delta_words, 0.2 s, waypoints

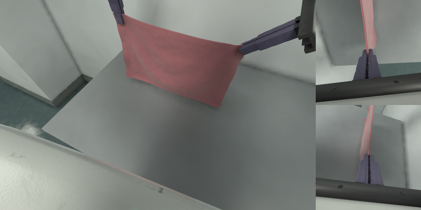R 239 252 371, -55 73 40, 44 -16 89, 3. L -126 260 551, 10 99 13, -43 16 -89, 3. Base. Head 20 54. Camera 720, 0 81 58, 100 0 0

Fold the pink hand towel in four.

R left 5 down 17 near 12 tipaway 0 close 2 L left 5 down 17 near 12 tipaway 1 tipright 1 close 3 B500500500
